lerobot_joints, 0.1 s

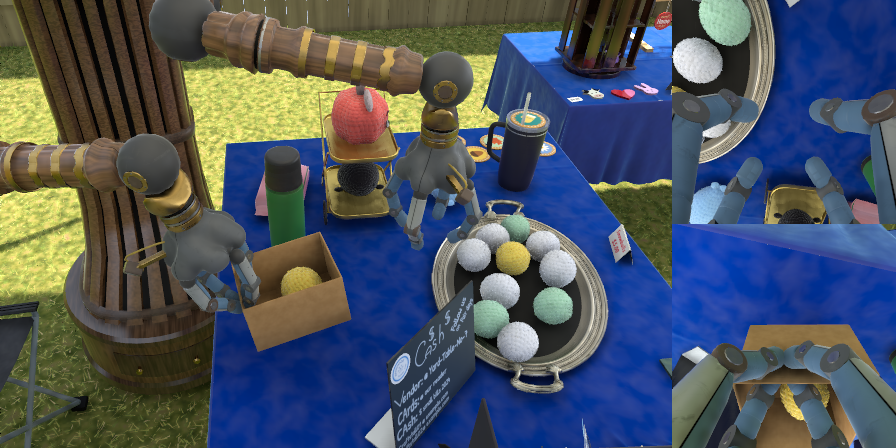R joints -1 80 -72 63 78 -82 -77, 778 242 150, 7 33 -94, -76 63 16, 5, tips 0 -12 179, 12 0 178, 0 13 179, -12 0 179. L joints -8 104 101 78 -106 -82 69, 715 591 187, -1 1 -100, 73 -68 -1, 74, tips 0 47 179, 47 0 179, 0 -47 179, -46 0 179. Torso joints 169. Camera 1453 243 844, -75 18 -63, 24 97 0
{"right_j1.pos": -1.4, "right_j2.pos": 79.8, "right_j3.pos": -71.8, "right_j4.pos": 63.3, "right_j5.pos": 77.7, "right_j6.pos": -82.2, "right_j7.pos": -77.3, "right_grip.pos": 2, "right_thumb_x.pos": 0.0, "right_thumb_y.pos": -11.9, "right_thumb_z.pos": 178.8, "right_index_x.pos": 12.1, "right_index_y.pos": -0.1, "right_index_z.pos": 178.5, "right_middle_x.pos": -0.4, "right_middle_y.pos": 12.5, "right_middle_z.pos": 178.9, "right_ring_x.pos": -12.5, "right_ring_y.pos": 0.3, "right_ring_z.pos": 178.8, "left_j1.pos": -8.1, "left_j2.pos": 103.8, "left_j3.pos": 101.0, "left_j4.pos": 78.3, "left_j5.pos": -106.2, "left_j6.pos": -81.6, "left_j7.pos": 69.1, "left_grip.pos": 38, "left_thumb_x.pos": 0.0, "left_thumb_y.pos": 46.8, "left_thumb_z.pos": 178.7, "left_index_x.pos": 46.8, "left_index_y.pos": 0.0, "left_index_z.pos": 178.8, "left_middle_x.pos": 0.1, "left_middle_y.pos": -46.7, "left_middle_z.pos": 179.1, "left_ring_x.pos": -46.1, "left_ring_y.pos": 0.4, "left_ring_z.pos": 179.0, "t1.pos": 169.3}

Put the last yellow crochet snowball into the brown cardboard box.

{"right_j1.pos": 2.6, "right_j2.pos": 77.6, "right_j3.pos": -71.3, "right_j4.pos": 70.4, "right_j5.pos": 75.5, "right_j6.pos": -77.7, "right_j7.pos": -76.0, "right_grip.pos": 0, "right_thumb_x.pos": -2.0, "right_thumb_y.pos": -3.0, "right_thumb_z.pos": 174.2, "right_index_x.pos": 2.1, "right_index_y.pos": 4.7, "right_index_z.pos": 173.3, "right_middle_x.pos": 3.5, "right_middle_y.pos": 1.4, "right_middle_z.pos": 172.7, "right_ring_x.pos": -0.3, "right_ring_y.pos": -6.6, "right_ring_z.pos": 171.7, "left_j1.pos": -1.9, "left_j2.pos": 102.6, "left_j3.pos": 101.9, "left_j4.pos": 73.5, "left_j5.pos": -105.7, "left_j6.pos": -81.8, "left_j7.pos": 67.0, "left_grip.pos": 38, "left_thumb_x.pos": 0.0, "left_thumb_y.pos": 47.0, "left_thumb_z.pos": 178.7, "left_index_x.pos": 46.5, "left_index_y.pos": -0.5, "left_index_z.pos": 178.7, "left_middle_x.pos": 0.1, "left_middle_y.pos": -46.8, "left_middle_z.pos": 179.0, "left_ring_x.pos": -46.2, "left_ring_y.pos": 0.4, "left_ring_z.pos": 179.0, "t1.pos": 169.0}
